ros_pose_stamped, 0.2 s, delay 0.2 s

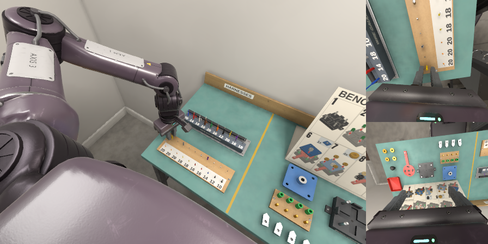R 482 -352 322, 0 0 -100, 0 100 0, 110. L 389 294 29, 0 0 -100, -97 24 0, 17. Base. Head 35 54. Camera 115 42 639, 47 33 -81, 57 -82 0
right_pose: {position: {x: 0.4822, y: -0.3521, z: 0.3221}, orientation: {x: 0.000, y: -1.000, z: 0.000, w: 0.001}}
right_gripper: {position: 0.1100}
left_pose: {position: {x: 0.3891, y: 0.2942, z: 0.0291}, orientation: {x: 0.615, y: -0.789, z: -0.001, w: 0.001}}
left_gripper: {position: 0.0171}
base: {forward: 0.0000, left: 0.0000, turn_left: 0.000}
head: {pan: 0.610, tilt: 0.949}

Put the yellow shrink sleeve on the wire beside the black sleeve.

right_pose: {position: {x: 0.4821, y: -0.3522, z: 0.3221}, orientation: {x: 0.000, y: -1.000, z: 0.000, w: 0.001}}
left_pose: {position: {x: 0.3894, y: 0.2927, z: 0.0299}, orientation: {x: 0.615, y: -0.789, z: -0.001, w: 0.000}}
base: {forward: 0.0001, left: 0.0000, turn_left: 0.000}
head: {pan: 0.608, tilt: 0.949}
